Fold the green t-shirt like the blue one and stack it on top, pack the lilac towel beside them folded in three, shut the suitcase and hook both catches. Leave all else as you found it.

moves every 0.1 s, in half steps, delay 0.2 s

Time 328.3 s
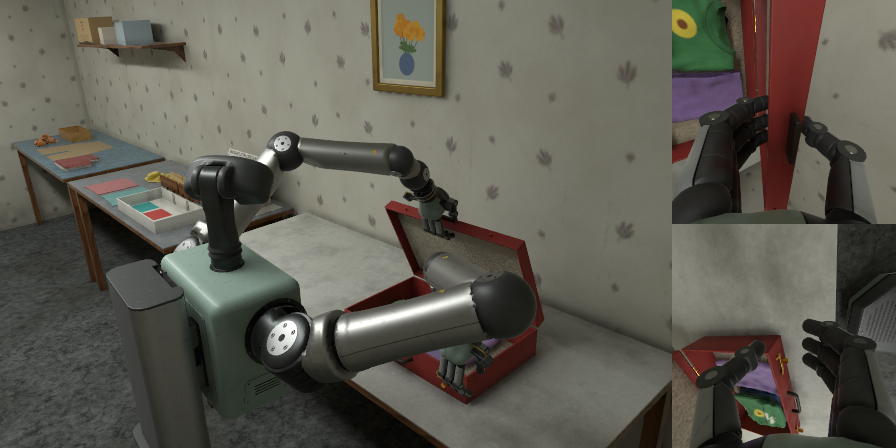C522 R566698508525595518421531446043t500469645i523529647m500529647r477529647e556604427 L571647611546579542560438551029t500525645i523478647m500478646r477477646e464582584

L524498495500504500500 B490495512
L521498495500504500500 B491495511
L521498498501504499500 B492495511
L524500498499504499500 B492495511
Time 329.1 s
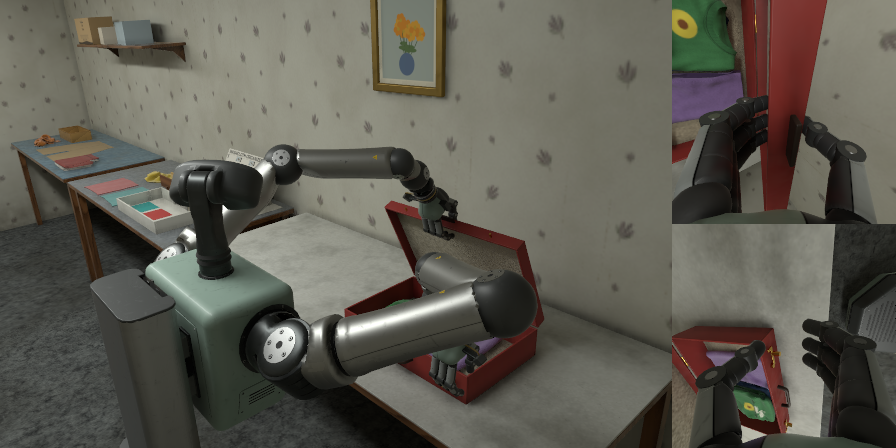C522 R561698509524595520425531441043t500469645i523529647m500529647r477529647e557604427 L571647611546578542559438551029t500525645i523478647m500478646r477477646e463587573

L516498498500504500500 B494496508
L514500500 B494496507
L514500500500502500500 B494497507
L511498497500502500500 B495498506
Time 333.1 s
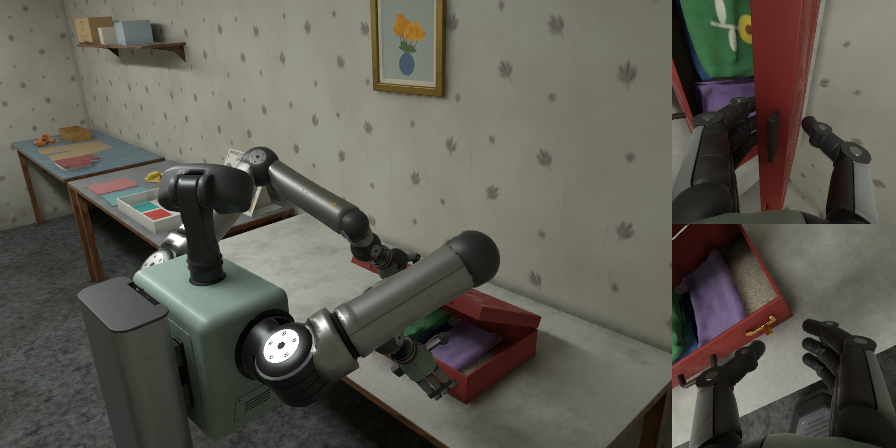C522 R551711526555574538534522408043t500469645i523529647m500529647r477529647e554605468 L542679587555567550551426543041t500530645i523471647m500471646r477471646e449590581

R493510513494476483500e503524514 L483536486503500497500
R493512513494476483500e510540507 L483538486
R492510511494478483500e511534503 L486536489501500499500
R493508510494480486500e507522501 L488532489503500497500m500500499
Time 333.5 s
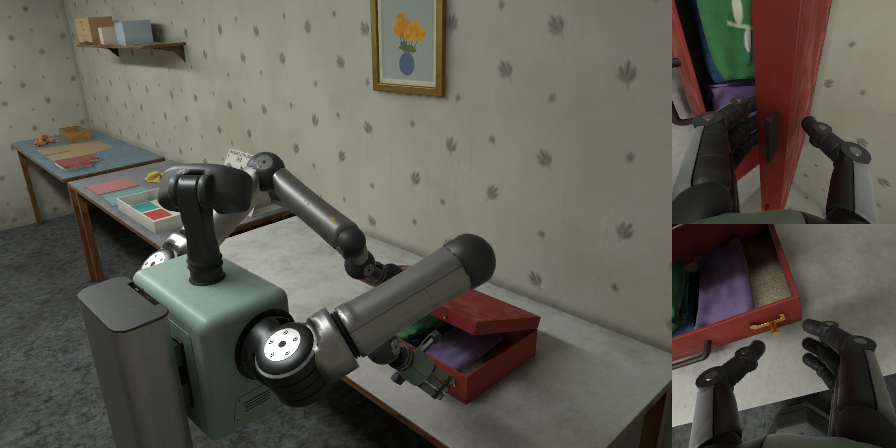C522 R550714529557569545552512416043t500469645i523529647m500529647r477529647e555611472 L539687584557565551550424541041t500530645i523471647m500471647r477471646e452594581

R493506507497484489500e507518496 L490524490
R494504506497488492500e510522490 L491518495
R494502503497490494500e512524484 L493514496501500499500
R494502503499492496500e511520486 L494510497
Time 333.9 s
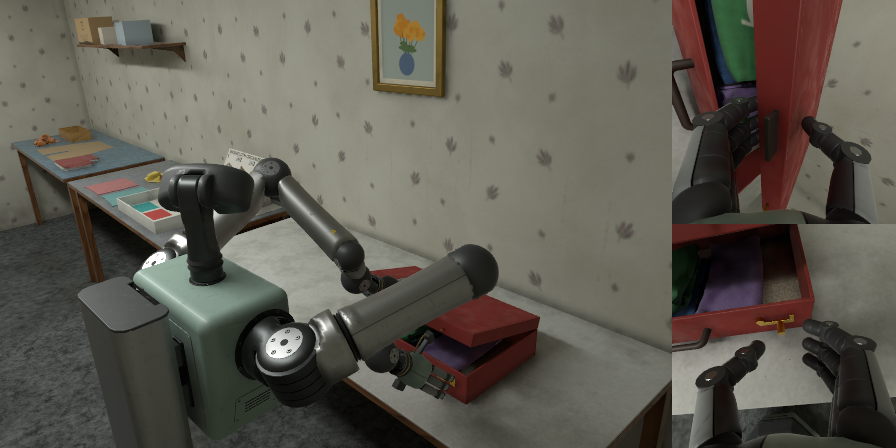C522 R549715531557565550563504422043t500469645i523529647m500529647r477529647e556615472 L538693582558563552549423540042t500530645i523471647m500471646r477471646e455597580

R496500501500496497500 L496506499
L496500499
hold
hold
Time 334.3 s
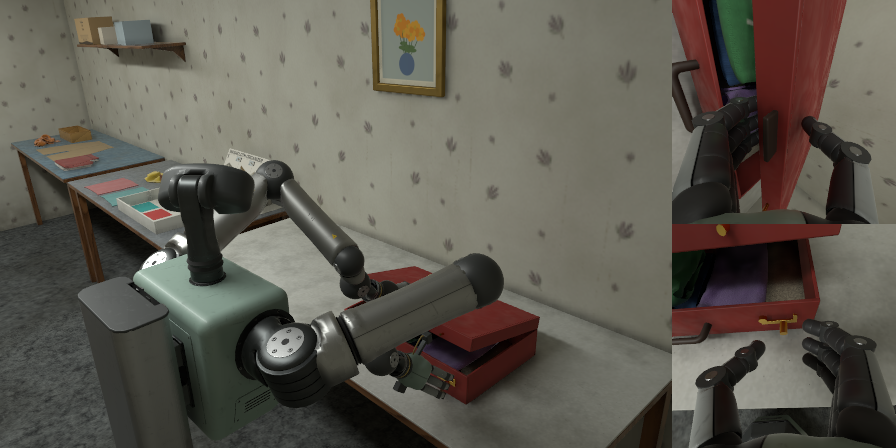C522 R549716532557564551566502425043t500469645i523529647m500529647r477529647e557617470 L537695582558563552548422540042t500530645i523471647m500471646r477471646e456598580

Li500502499m500501500
hold
hold
R494498500
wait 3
L497502497m500502500
L497510497
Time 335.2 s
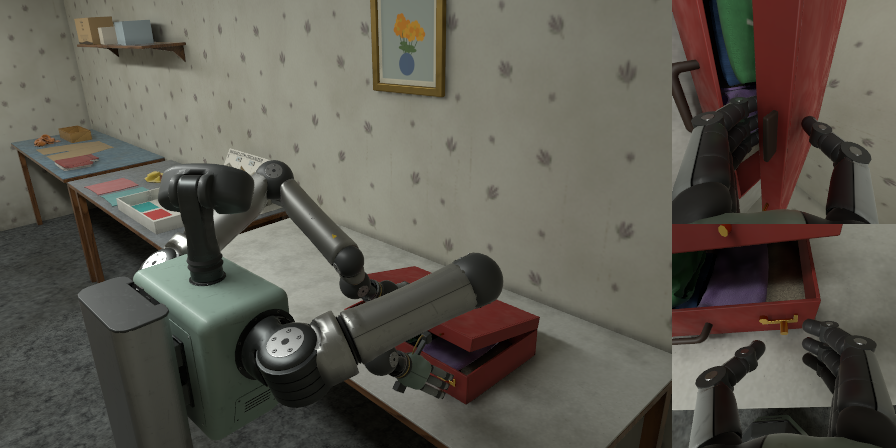C522 R549716532557564551566502425043t500469645i523529647m500529647r477529647e557617470 L537695582558563552548422540042t500530645i523471646m500471646r477471646e456598580

L494518497501500499500m500501500
L494522494e514514494
L494524494m500499500
L493522496501500499500
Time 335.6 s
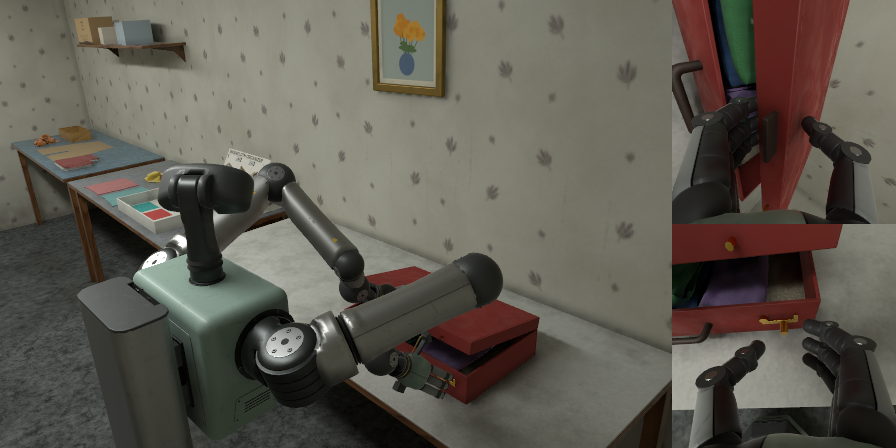C522 R549716532557564551566502425043t500469645i523529647m500529647r477529647e557617470 L537698582558562552548422539040t500530645i523472646m500472647r477471646e457599580

L490524493i500501500
L490522493
L490518493
L491512495i500502500e503522508
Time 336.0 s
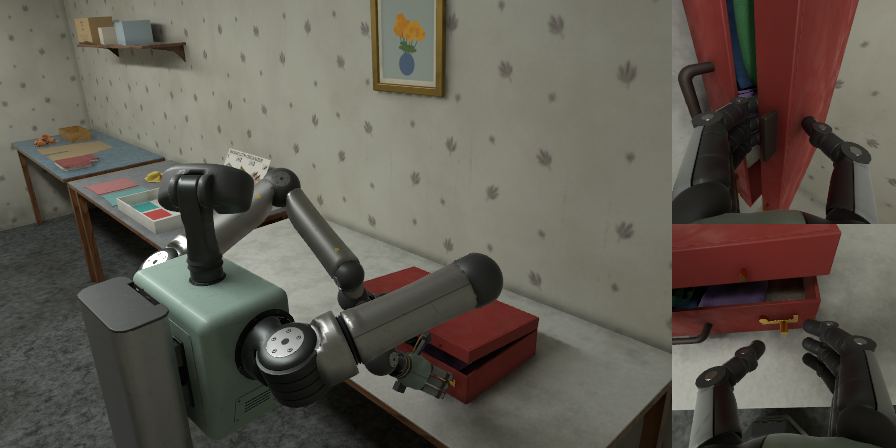C522 R549716532557564551566502425043t500469645i523529647m500529647r477529647e557617470 L536704581559561553547421539041t500530645i523471646m500471647r477471646e460604579

L491506495m500501500e499524516
L493502496e497518514
L493500496e499514510
L493502496e500506503
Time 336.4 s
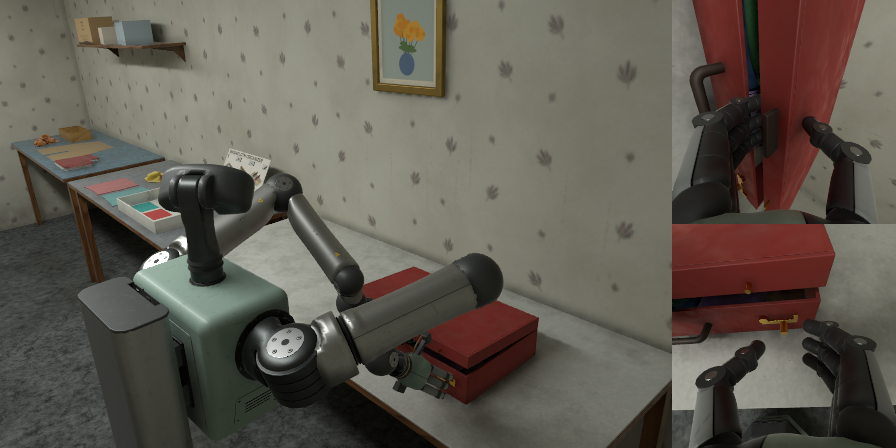C522 R549716532557564551566502425043t500469645i523529647m500529647r477529647e557617470 L535706580559561553547421539042t500531645i523471647m500471647r477471646e460607581

L491502495e501506501
L491502495e503504500
L491502495
L491502495t500498500
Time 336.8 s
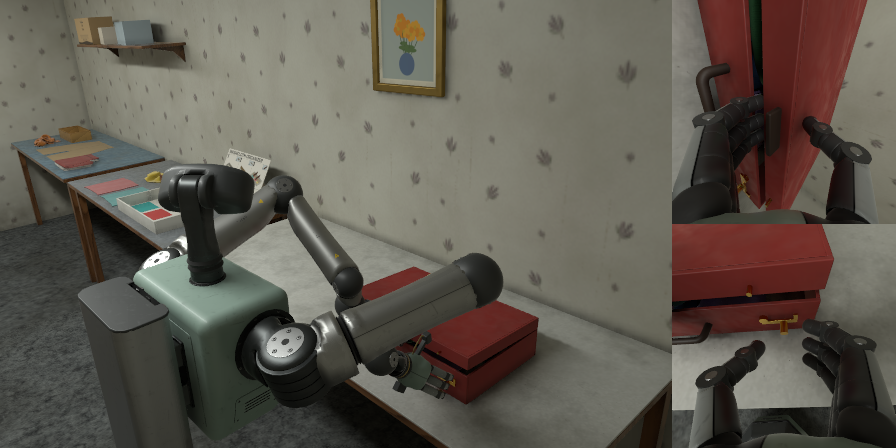C522 R549716532557564551566502425043t500469645i523529647m500529647r477529647e557617470 L534707579559561553547421539043t500531645i523471647m500471647r477471646e461608581

L493502493
L494502494
L493504496m500502500
L494504497t500500499
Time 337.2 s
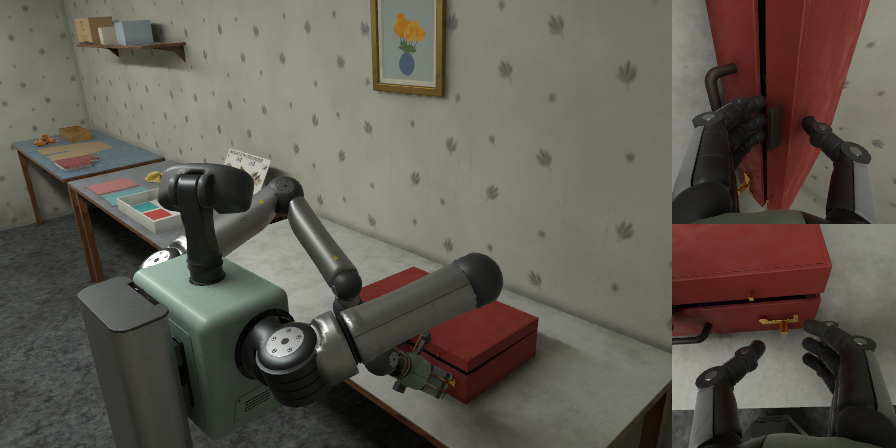C522 R549716532557564551566502425043t500469645i523529647m500529647r477529647e557617470 L533708578559561553548421539042t500530645i523471647m500471647r477471646e461609581

L494506497t500501500m500501500
L494506497i500499500m500499500
L494506497
L494504497
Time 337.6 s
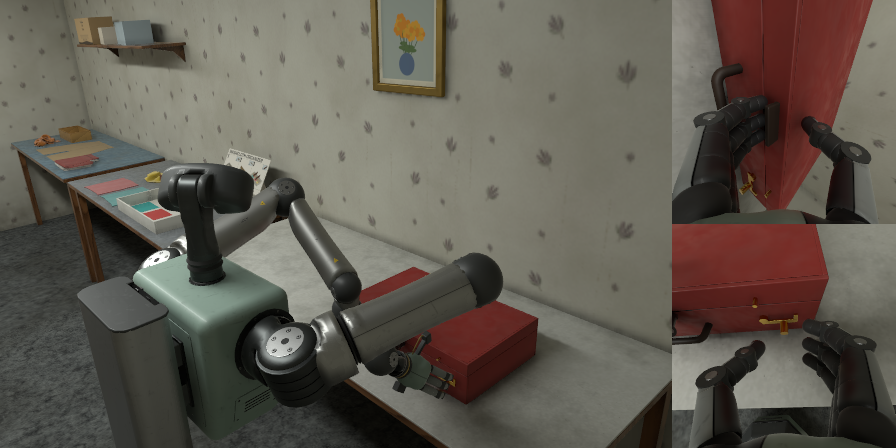C522 R549716532557564551566502425043t500469645i523529647m500529647r477529647e557617470 L532710577559561553548421539040t500530645i523473647m500472647r477471646e462610581

L496504499
L497506497
L497506497
hold
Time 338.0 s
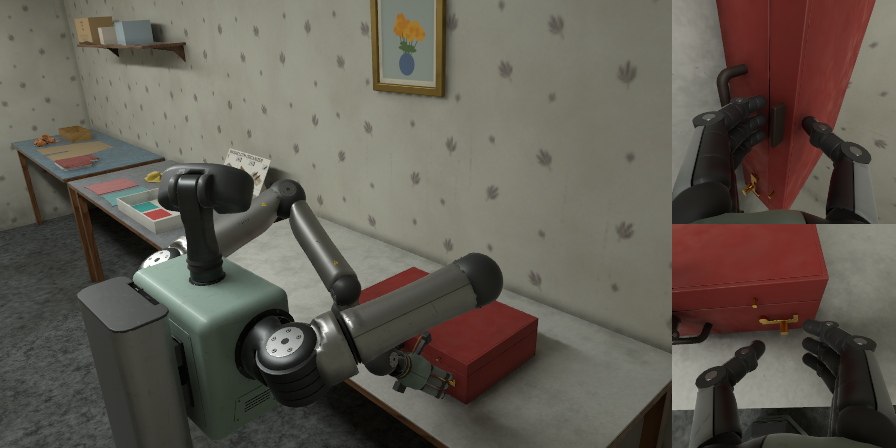C522 R549716532557564551566502425043t500469645i523529647m500529647r477529647e557617470 L532711577559561553548421539042t500531645i523472647m500471647r477471646e462611580

L497502500t500498500
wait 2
Rt500503502i500506501m500498501r500506501
Lt500497499
Ri500506501m500498501r500506501 Lt500496499
